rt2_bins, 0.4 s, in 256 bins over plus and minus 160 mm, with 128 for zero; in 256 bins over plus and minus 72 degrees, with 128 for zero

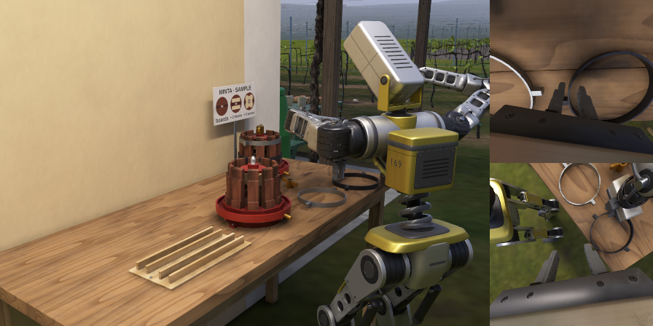R 305 -196 268, -2 31 -95, 100 8 1, 48. L 466 -83 45, -2 -2 -100, 27 -96 1, 24. Base. Camera -1099 970 598, 89 -37 -26, -38 -92 -1

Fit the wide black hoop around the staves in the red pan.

0 155 119 106 121 127 182 176 119 127 139 125 136 173 198 128 128 128
